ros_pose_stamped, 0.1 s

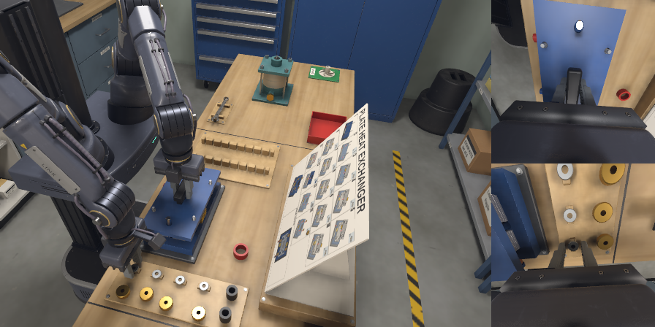R 337 -394 29, 0 1 -100, 0 -100 -1, 30. L 391 -203 101, 0 0 -100, 100 0 0, 24. Base. Camera 668 -753 756, -15 72 -67, 97 24 4
right_pose: {position: {x: 0.3368, y: -0.3941, z: 0.0289}, orientation: {x: -1.000, y: 0.001, z: 0.001, w: 0.003}}
right_gripper: {position: 0.0303}
left_pose: {position: {x: 0.3913, y: -0.2028, z: 0.1005}, orientation: {x: 0.706, y: 0.708, z: 0.001, w: 0.001}}
left_gripper: {position: 0.0239}
base: {forward: 0.0000, left: 0.0000, turn_left: 0.000}

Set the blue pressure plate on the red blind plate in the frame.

right_pose: {position: {x: 0.3366, y: -0.3938, z: 0.0270}, orientation: {x: -1.000, y: 0.001, z: 0.002, w: -0.001}}
right_gripper: {position: 0.0003}
left_pose: {position: {x: 0.3912, y: -0.2026, z: 0.1007}, orientation: {x: 0.706, y: 0.708, z: 0.001, w: 0.001}}
left_gripper: {position: 0.0499}
